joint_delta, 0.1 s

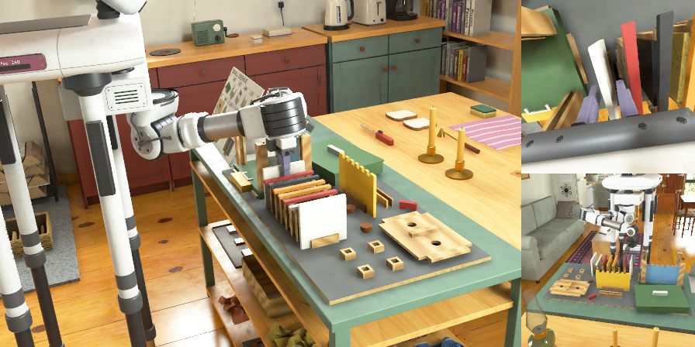R joints 43 103 -94 129 -83 79 77, 591 134 118, 1 0 -100, 14 -99 0, 26. Torso joints 646. Base. Camera 236 -1453 807, 16 91 -39, 98 -21 -7

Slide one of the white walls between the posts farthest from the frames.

R500500500500500500500474 B500500500
